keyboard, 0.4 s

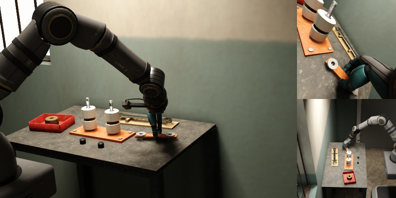R -8 503 1326, 0 100 0, 14 0 99, 18, tips 13 24 104, 20 55 105, 6 54 105. Base. Camera 1319, -2 28 96, 100 6 0

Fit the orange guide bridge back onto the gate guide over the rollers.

> a1 r14 x15
